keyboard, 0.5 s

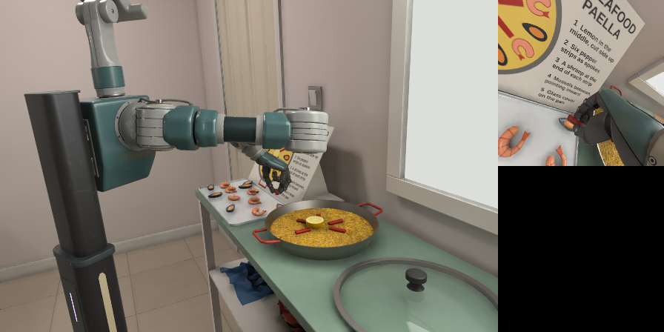R 62 396 1103, 0 100 1, 99 0 11, 8, tips 15 35 124, 23 58 126, 6 58 125, -10 41 58, -21 40 52. Base. Camera 475, -2 27 96, 100 7 0

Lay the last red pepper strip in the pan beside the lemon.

> d40 r2 s105 e6 x8 thumb -1 0 0 ring -1 1 -1 little -1 2 -2
